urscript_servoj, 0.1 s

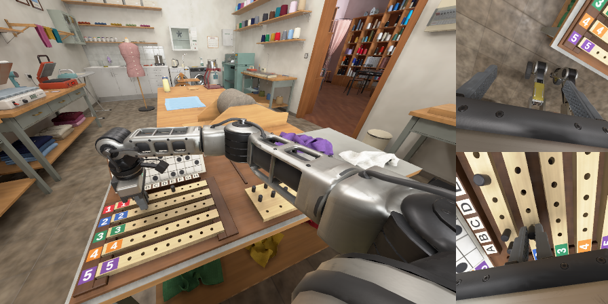R joints 83 12 -86 71 -97 90 -16, 508 -23 56, 0 0 -100, -97 26 0, 12. L joints -29 129 39 127 120 -74 55, 333 228 183, 0 0 -100, 0 -100 0, 110. Torso joints 345. Base. Head -36 33. Camera 112 -52 439, 68 -49 -55, -59 -81 0
servoj([1.4566, 0.2009, -1.5083, 1.2400, -1.6901, 1.5657, -0.2719]) # right
rq_move(227) # right
servoj([-0.5035, 2.2455, 0.6860, 2.2141, 2.0868, -1.2862, 0.9583]) # left
rq_move(0) # left
set_torso([0.345])
set_base([0.000, 0.000, 0.0000])
set_head([-0.6283, 0.5772])

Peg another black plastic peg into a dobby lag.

servoj([1.4373, 0.2005, -1.5192, 1.2348, -1.7025, 1.5470, -0.2754]) # right
rq_move(255) # right
servoj([-0.5056, 2.2469, 0.6862, 2.2117, 2.0871, -1.2859, 0.9570]) # left
set_base([0.000, 0.000, -0.0001])
